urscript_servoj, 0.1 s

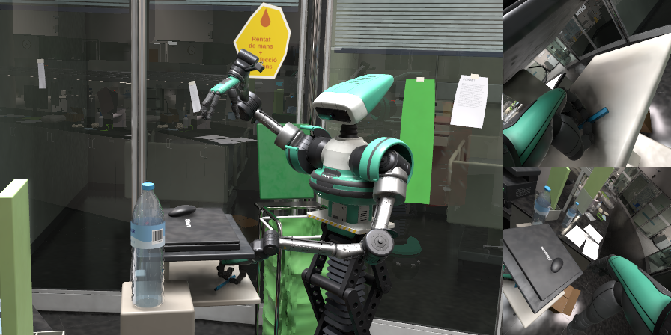R joints 133 43 -86 92 -85 98 -131, 441 -160 1514, 0 0 -100, 100 0 0, 96, tips 15 -12 123, 21 106 124, 4 106 125, -13 107 122, -28 104 102. L joints 31 24 -40 85 63 -50 -34, 525 23 995, 14 -22 -97, -50 83 -26, 0, tips 18 -37 106, 19 -57 108, 6 -44 67, -10 -42 59, -22 -40 54. Torso joints 442. Camera 1521 1549 1697, -57 -80 -17, -82 57 3
servoj([2.3239, 0.7575, -1.4941, 1.6022, -1.4878, 1.7167, -2.2876]) # right
rq_move(0) # right
set_thumb([0.015, -0.012, 0.123]) # right
set_index([0.021, 0.106, 0.124]) # right
set_middle([0.004, 0.106, 0.125]) # right
set_ring([-0.013, 0.107, 0.122]) # right
set_little([-0.028, 0.104, 0.102]) # right
servoj([0.5475, 0.4215, -0.6898, 1.4798, 1.1044, -0.8736, -0.6020]) # left
rq_move(255) # left
set_thumb([0.018, -0.037, 0.106]) # left
set_index([0.019, -0.057, 0.108]) # left
set_middle([0.006, -0.044, 0.067]) # left
set_ring([-0.010, -0.042, 0.059]) # left
set_little([-0.022, -0.040, 0.054]) # left
set_torso([0.442])

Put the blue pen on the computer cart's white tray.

servoj([2.3239, 0.7564, -1.4942, 1.6013, -1.4879, 1.7167, -2.2877]) # right
servoj([0.5466, 0.4212, -0.6897, 1.4778, 1.1055, -0.8725, -0.6041]) # left
rq_move(245) # left
set_thumb([0.018, -0.032, 0.106]) # left
set_index([0.019, -0.060, 0.108]) # left
set_middle([0.006, -0.044, 0.066]) # left
set_little([-0.022, -0.041, 0.053]) # left
